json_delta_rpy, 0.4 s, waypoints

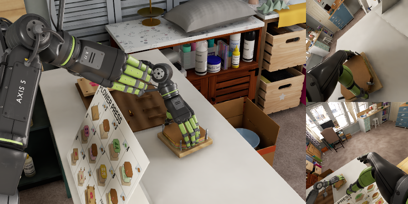R 412 -241 479, 38 68 -63, 82 -56 -11, 96, tips 15 -12 123, 21 106 124, 4 106 125, -13 107 122, -28 104 102. L 604 60 36, 5 1 -100, -37 93 -1, 96, tips 15 25 115, 21 -114 120, 4 -112 122, -12 -114 117, -28 -105 102. Base. Camera 357 -999 870, 13 83 -54, 98 -17 -4

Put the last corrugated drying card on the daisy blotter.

{"right": {"position": {"x": 0.0, "y": 0.2, "z": 0.1}}, "left": {"position": {"x": 0.5, "y": 1.7, "z": -2.8}, "thumb": {"thumb_x": -0.9, "thumb_y": 4.5, "thumb_z": -3.2}, "index": {"index_x": 0.0, "index_y": -6.0, "index_z": -3.7}, "middle": {"middle_x": 0.0, "middle_y": -5.2, "middle_z": -3.1}, "ring": {"ring_x": 0.0, "ring_y": -4.7, "ring_z": -3.2}, "little": {"little_x": 0.0, "little_y": -5.0, "little_z": -3.0}}, "base": {"forward": -0.2, "left": -0.1, "turn_left": 0.0}}
